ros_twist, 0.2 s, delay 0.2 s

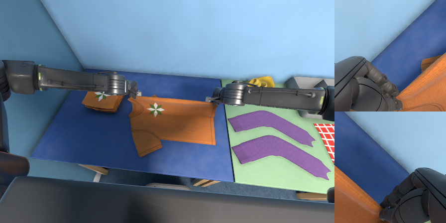R 529 -186 882, 0 0 -100, 100 -4 0, 0, tips 13 32 104, 18 42 106, 3 41 105, -11 38 102, -23 40 92. L 540 198 882, 0 0 -100, -100 3 0, 1, tips 13 -30 105, 18 -42 106, 5 -44 106, -11 -38 103, -24 -40 92. Base. Head 4 57. Camera 124 5 1412, 54 4 -84, 8 -100 0

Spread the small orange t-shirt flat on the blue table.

right_twist: {linear: {x: -0.055, y: 0.003, z: 0.056}, angular: {x: 0.00, y: 0.00, z: 0.00}}
right_gripper: {position: 0.000}
right_thumb: {thumb_x: 0.000, thumb_y: 0.000, thumb_z: 0.000}
right_index: {index_x: 0.000, index_y: 0.000, index_z: 0.000}
right_middle: {middle_x: 0.000, middle_y: 0.000, middle_z: 0.000}
right_ring: {ring_x: 0.000, ring_y: 0.000, ring_z: 0.000}
right_little: {little_x: 0.000, little_y: 0.000, little_z: 0.000}
left_twist: {linear: {x: -0.055, y: 0.001, z: 0.058}, angular: {x: 0.00, y: 0.00, z: 0.00}}
left_gripper: {position: 0.000}
left_thumb: {thumb_x: 0.000, thumb_y: 0.000, thumb_z: 0.000}
left_index: {index_x: 0.000, index_y: 0.000, index_z: 0.000}
left_middle: {middle_x: 0.000, middle_y: 0.000, middle_z: 0.000}
left_ring: {ring_x: 0.000, ring_y: 0.000, ring_z: 0.000}
left_little: {little_x: 0.000, little_y: 0.000, little_z: 0.000}
cmd_vel: {linear: {x: 0.000, y: 0.000}, angular: {z: 0.00}}
head: {pan: 0.00, tilt: 0.00}
